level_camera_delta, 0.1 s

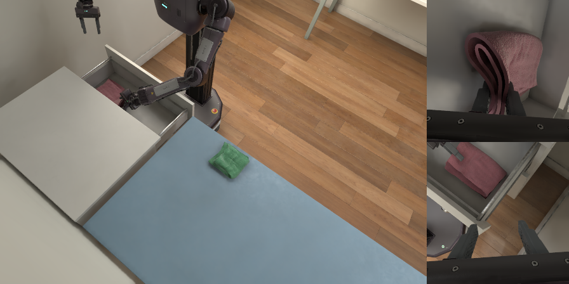R -564 1064 1250, 3 91 -40, -100 0 -8, 62. L -402 1305 983, -59 67 45, -53 -74 41, 20. Base. Camera 1940, 8 87 49, 100 -9 0

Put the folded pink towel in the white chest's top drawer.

R500500500 L500500500500500500505 B500500500
